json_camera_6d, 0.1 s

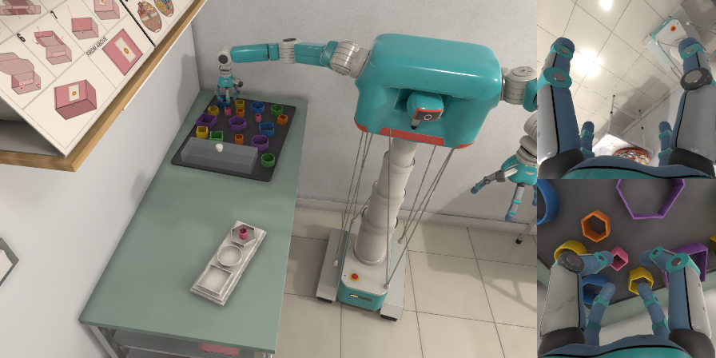R -192 -379 1786, -1 73 68, -99 7 -8, 43, tips 0 -28 123, 28 0 123, 0 28 123, -28 0 123. L 611 44 977, -1 72 70, -96 -21 20, 126, tips 0 73 123, 73 0 123, 0 -73 123, -73 0 123. Base. Camera 1929, 1 -72 -69
{"right": {"position": [-0.192, -0.379, 1.786], "rotation": [0.106, 0.680, -0.725, -0.994, 0.067, -0.083], "gripper": 0.043, "thumb": [0.000, -0.028, 0.123], "index": [0.028, 0.000, 0.123], "middle": [0.000, 0.028, 0.123], "ring": [-0.028, 0.000, 0.123]}, "left": {"position": [0.611, 0.044, 0.977], "rotation": [-0.292, 0.663, -0.689, -0.956, -0.209, 0.203], "gripper": 0.126, "thumb": [0.000, 0.073, 0.123], "index": [0.073, 0.000, 0.123], "middle": [0.000, -0.073, 0.123], "ring": [-0.073, 0.000, 0.123]}, "base": [0.000, 0.000, 0.000]}

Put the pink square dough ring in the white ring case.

{"right": {"position": [-0.196, -0.383, 1.816], "rotation": [0.102, 0.688, -0.718, -0.995, 0.065, -0.079], "gripper": 0.043, "thumb": [0.000, -0.028, 0.123], "index": [0.028, 0.000, 0.123], "middle": [0.000, 0.027, 0.123], "ring": [-0.029, 0.000, 0.123]}, "left": {"position": [0.610, 0.045, 0.977], "rotation": [-0.292, 0.664, -0.688, -0.956, -0.209, 0.204], "gripper": 0.126, "thumb": [0.000, 0.073, 0.123], "index": [0.073, 0.000, 0.123], "middle": [0.000, -0.073, 0.123], "ring": [-0.073, 0.000, 0.123]}, "base": [0.000, 0.000, 0.000]}
